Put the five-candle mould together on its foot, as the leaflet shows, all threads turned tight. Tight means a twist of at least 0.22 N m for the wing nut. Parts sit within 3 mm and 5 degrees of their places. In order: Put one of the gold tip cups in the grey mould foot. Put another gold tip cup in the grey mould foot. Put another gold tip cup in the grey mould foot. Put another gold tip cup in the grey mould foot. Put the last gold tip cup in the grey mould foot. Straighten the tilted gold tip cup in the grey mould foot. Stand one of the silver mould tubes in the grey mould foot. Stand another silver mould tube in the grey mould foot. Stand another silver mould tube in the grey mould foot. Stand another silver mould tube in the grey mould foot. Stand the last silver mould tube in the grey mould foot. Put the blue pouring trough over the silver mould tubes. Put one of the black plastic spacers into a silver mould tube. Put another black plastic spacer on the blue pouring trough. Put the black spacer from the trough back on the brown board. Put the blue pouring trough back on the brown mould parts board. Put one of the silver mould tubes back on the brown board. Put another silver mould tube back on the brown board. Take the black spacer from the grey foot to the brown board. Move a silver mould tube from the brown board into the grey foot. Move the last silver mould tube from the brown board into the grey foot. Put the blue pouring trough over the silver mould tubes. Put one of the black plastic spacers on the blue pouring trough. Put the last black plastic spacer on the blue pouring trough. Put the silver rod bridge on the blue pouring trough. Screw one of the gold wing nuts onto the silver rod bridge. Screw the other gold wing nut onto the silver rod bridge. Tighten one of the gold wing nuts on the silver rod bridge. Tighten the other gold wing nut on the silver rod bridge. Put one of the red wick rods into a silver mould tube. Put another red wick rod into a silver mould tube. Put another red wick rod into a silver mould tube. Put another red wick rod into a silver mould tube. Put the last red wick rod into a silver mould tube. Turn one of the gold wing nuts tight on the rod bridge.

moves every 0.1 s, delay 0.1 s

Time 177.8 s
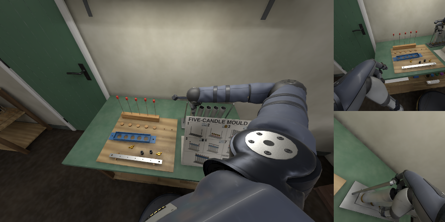C547 R545630383520598495523500597040t515509624i515585625m506543574r490540564l478540558e601558330 L379588260550587504508500400072t515512623i516395624m506457574r490460566l478461560e384583170 E465547

R498482500l501500501
R487479500
R474479499
R460483497
R450488494e465507527
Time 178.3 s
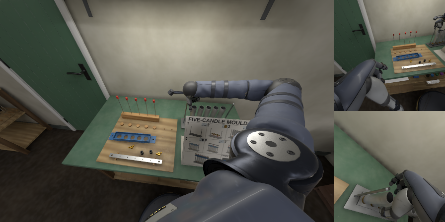C547 R537621383520598495523500597040t515509624i515585625m506543574r490540566l479540559e598558332 L379587260550587504508500400072t515512623i516395624m506457574r490460566l478461560e384583170 E465547

R445493492500499500500
R444496490500498500500
R445499487500498500500
R446501486500498500500
R447504485500498500500
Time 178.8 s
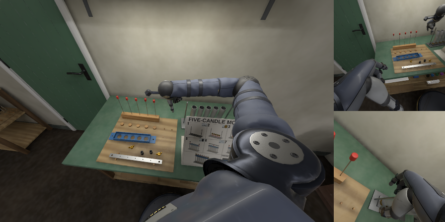C547 R508618377520598495520500598040t515509624i515585625m506543574r490540566l479540559e577563346 L379588260550587504508500400072t515512623i516395624m506457574r490460566l478461560e384583170 E465547

R447506483500498500500e450510512
R447509482500498501500e449507509
R448510482500498501500
R450512480500498500500
R450515479500498500500
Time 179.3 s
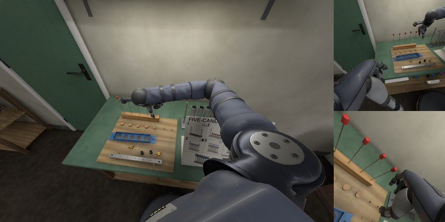C547 R480622369520598496517500599040t515509624i515585625m506543574r490540566l479540559e549568352 L379588260550587504508500400072t515512623i516395624m506457574r490460566l478461560e384583170 E465547

R451518479500498500500
R453521479500498500500e453512490
R455525479500498501500e456512487
R458529479501498501500
R463535481501498501500
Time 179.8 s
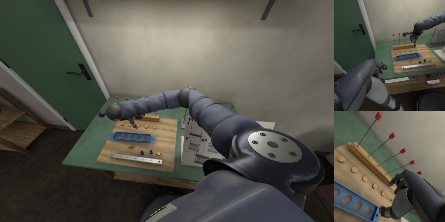C547 R455634358521598497514501599040t515509624i515585625m506543574r490540566l479540559e523576348 L379588260550587504508500400072t515512623i516395624m506457574r490460566l478461560e384583170 E465547

R470541484500498500500
R479547489500498501500
R487549493500498501500e485520482
R495543497e491516486
R499532500e496513490
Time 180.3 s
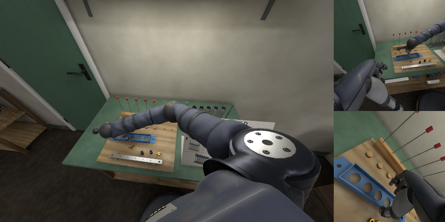C547 R442657351521598497510501599040t515509624i515585625m506543574r490540566l479540559e508587337 L379588260550587504508500400072t515512623i516395624m506457574r490460566l478461560e384583170 E465547

R501518500e499508495
hold
hold
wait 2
Rt500505500i500495500
Rt500506500
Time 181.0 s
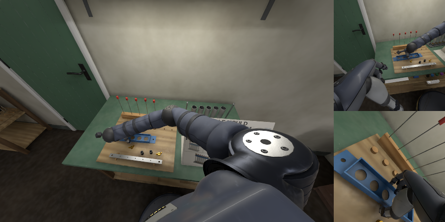C547 R442663351520598498510500599040t515509624i515585625m506543574r490540566l479540559e506590334 L379588260550587504508500400072t515512623i516395624m506457574r490460566l478461560e384583170 E465547

Ri500495500
Rt500504500i500495500
R500500500t500503500i500500501
Rt500503500i501495500
Rt501515498i502483497m500500498r500500498l500500498
Rt502527495i503471493m500500497r500500497
R500498500t502531493i503469492m500500497l500500497
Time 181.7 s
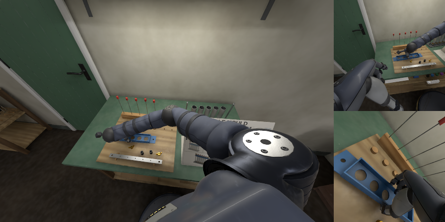C547 R442663351520598498510500599031t515515624i515579626m506543574r490540566l479540559e506590334 L379588260550587504508500400072t515512623i516395624m506457574r490460566l478461560e384583170 E465547

R501487500t502533492i503469492m500500497r500500497
R502473501i503468492m500500497r500500497l501501498
R506458506m500500497l501501498
R512449510500499500500m500500497r500500497l501501498
R521449514e524474523
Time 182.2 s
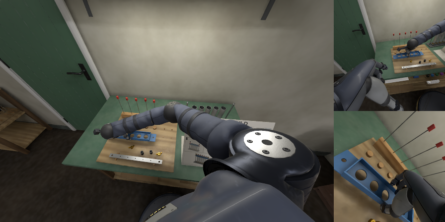C547 R443654352520598498510500599030t515515624i514578625m506543569r490540561l479540555e509587338 L380588260550587504508500400072t515512623i516395624m506457574r490460566l478461560e385583170 E465547

R528454517m500500497r500501497l500500498e530474523
R535459518e537477521
R540463518m500500497r500501498l500500498e542480518
R545467517e546481515
R547471516500499499500m500501498r500501498l500501499
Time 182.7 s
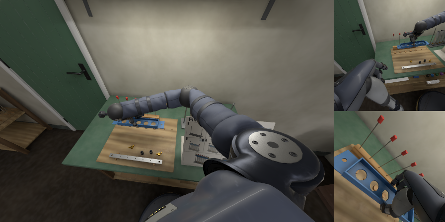C547 R459630360520598498509500600030t515515624i513578625m506543565r490541558l479541552e527574349 L379588260550587504508500400072t515512623i516395624m506457574r490460566l478461560e384583169 E465547

R548473515
R549475514
R551477512
R552479511e554482496
R552480511
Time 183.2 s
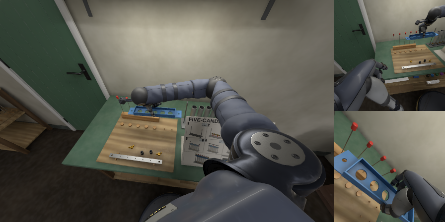C547 R485617368520598498508500600031t515515624i513578625m506544563r490542556l478542551e554566352 L379588260550587504508500400072t515512623i516395624m506457574r490460566l478461560e384583169 E465547

R553481510
R553482509500499500500
R553483509
R554484508
R554485508499500499500t501533491i506468491m500501500r499501499
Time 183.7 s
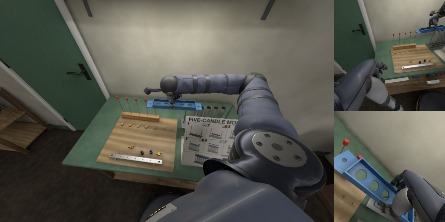C547 R513607373520598498507500600031t515515624i513578625m506544563r490542556l478542551e583558343 L379588260550587504508500400072t515512623i516395624m506457574r490460566l478461560e384583169 E465547

R555487508
R555488507
R555490507
R555492507500499500500
R555496508
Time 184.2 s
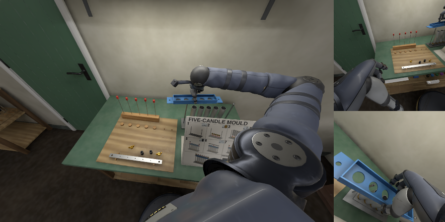C547 R543601377521598497507501600031t513516624i518578626m506545563r490543556l478542551e607552324 L379588260550587504508500400072t515512623i516395624m506457574r490460566l478461560e384583169 E465547

R551499508e525492461
R540505506t505532492
R527510504
R515515502
R505517501
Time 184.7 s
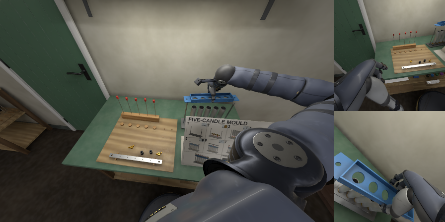C547 R566603380520598497506501600031t514516624i518578626m506545563r490543556l478542551e618547306 L379588260550587504508500400072t515512623i516395624m506457574r490460566l478461560e384583170 E465547

R501511500t505533492i501468491
R500503500
hold
hold
hold
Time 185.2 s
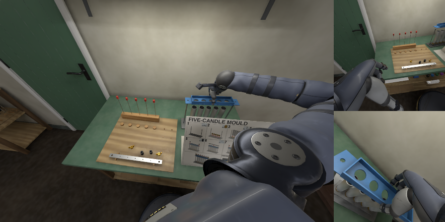C547 R568608381521598498506501600031t516516625i515578626m506545563r490543556l478542551e618547305 L379588260550587504508500400072t515512623i516395624m506457574r490460566l478461560e384583169 E465547

hold
hold
R499498500
hold
hold
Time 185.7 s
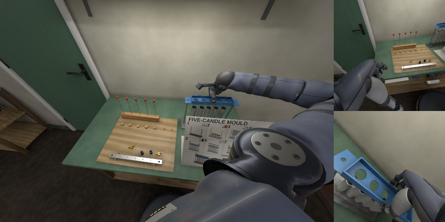C547 R568608381521598498506501600031t517516625i515578626m506545563r490543556l478542551e618547306 L379588260550587504508500400072t515512623i516395624m506457574r490460566l478461560e384583169 E465547

hold
R499499499500499500500
R499498498500498500500
hold
hold
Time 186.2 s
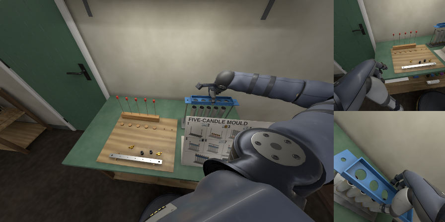C547 R568608381521598498505501600031t517516625i515578626m506545563r490543556l478542551e618547305 L379588260550587504508500400072t515512623i516395624m506457574r490460566l478461560e384583169 E465547

hold
hold
hold
R500501500
R500503500
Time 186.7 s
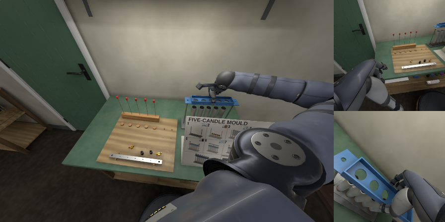C547 R568608381521598498505501600031t517516625i515578626m506545563r490543556l478542551e618547305 L379588260550587504508500400072t515512623i516395624m506457574r490460566l478461560e384583169 E465547

R500503500
R500503500
R500503500
R500503500
R500503499
